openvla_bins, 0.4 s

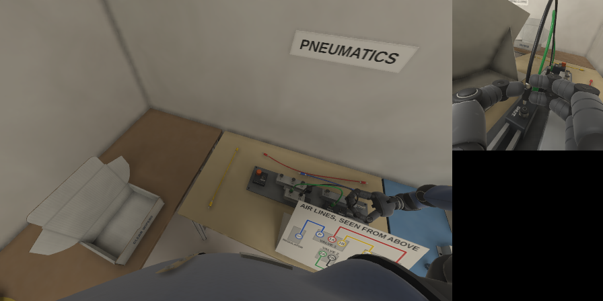R 568 256 809, -99 11 10, -4 -85 52, 5, tips 0 -16 158, 15 11 159, -15 13 159. Base. Camera 923, -1 -60 -80

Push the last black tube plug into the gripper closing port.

127 135 138 130 128 128 0 128 128 128 128 128 128 128 128 128 128 128 128
